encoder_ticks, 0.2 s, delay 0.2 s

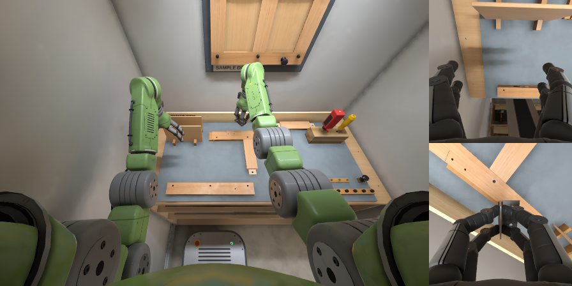R joints -4 50 12 41 133 129 7, 681 -151 164, 0 0 -100, -65 76 0, 0, tips 18 -5 145, 18 6 145, -18 5 145, -18 -6 145. L joints 3 -6 84 35 119 148 -153, 533 221 204, 0 0 -100, 0 -100 0, 126, tips 18 74 147, 18 -74 147, -18 -74 147, -18 74 147. Torso joints 802. Base. Head 0 56. Camera 106 0 786, 56 0 -83, 0 -100 0
1997,2617,2187,2512,3565,3521,2130,0,18,-5,145,18,6,145,-18,5,145,-18,-6,145,2082,1980,3003,2447,3407,3737,302,126,18,74,147,18,-74,147,-18,-74,147,-18,74,147,802,0,0,2048,2047,2685

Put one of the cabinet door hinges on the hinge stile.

1976,2650,2191,2466,3571,3509,1967,0,18,22,127,18,-33,114,-18,-35,113,-18,33,116,2082,1980,3003,2447,3407,3737,302,126,18,74,147,18,-74,147,-18,-74,147,-18,74,147,802,0,0,2048,2047,2685
